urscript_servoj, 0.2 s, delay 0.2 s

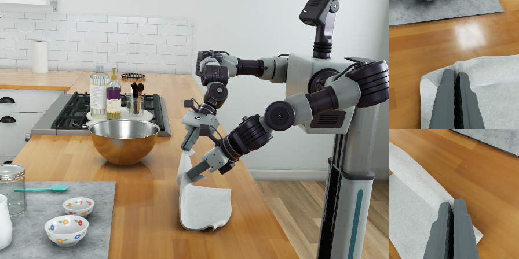R joints 94 -1 -92 95 -51 -30 -53, 549 227 1048, 49 57 -66, 76 -66 -1, 4. L joints -20 107 -1 104 -15 14 -88, 555 439 1047, 66 -36 -66, -47 -88 0, 4. Torso joints 745. Camera 681 1612 1510, -11 -96 -27, -99 10 5
servoj([1.6322, -0.0089, -1.6007, 1.6537, -0.8839, -0.5264, -0.9247]) # right
rq_move(245) # right
servoj([-0.3558, 1.8711, -0.0098, 1.8091, -0.2604, 0.2402, -1.5352]) # left
rq_move(246) # left
set_torso([0.745])

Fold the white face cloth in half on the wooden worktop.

servoj([1.6032, -0.0990, -1.6220, 1.7011, -1.0168, -0.6708, -0.6899]) # right
rq_move(240) # right
servoj([-0.4893, 1.8932, 0.0217, 1.7120, -0.1975, 0.4040, -1.6597]) # left
rq_move(255) # left
